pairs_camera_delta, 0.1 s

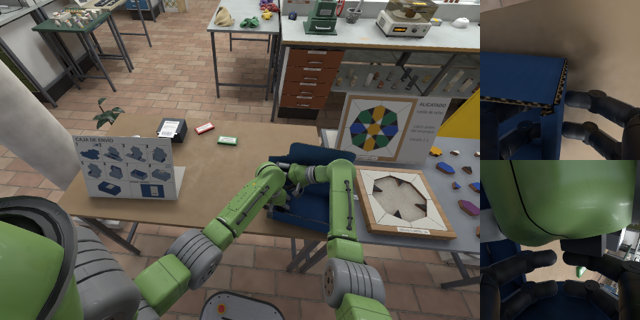R 135 69 817, -67 12 73, -63 -61 -48, 5, tips 18 -10 130, 18 11 130, -18 10 130, -18 -11 130. L 143 185 843, 21 53 82, -95 -10 30, 7, tips 19 11 127, 18 -12 128, -18 -13 128, -18 9 128. Base. Camera 802, 0 -62 -79

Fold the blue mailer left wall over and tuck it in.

R: position x=+0 y=+0 z=+0 grip=-1 thumb thumb_x=+0 thumb_y=+0 thumb_z=+0 index index_x=+0 index_y=+0 index_z=+0 middle middle_x=+0 middle_y=+1 middle_z=+0 ring ring_x=+0 ring_y=+0 ring_z=+0 | L: position x=+0 y=+0 z=+0 rotation rx=+0.0 ry=+0.1 rz=+0.0 grip=-2 thumb thumb_x=+0 thumb_y=-1 thumb_z=+0 index index_x=+0 index_y=+2 index_z=-1 middle middle_x=+0 middle_y=+2 middle_z=-1 ring ring_x=+0 ring_y=-5 ring_z=-4 | base forward=+0 left=+0 turn_left=+0.0
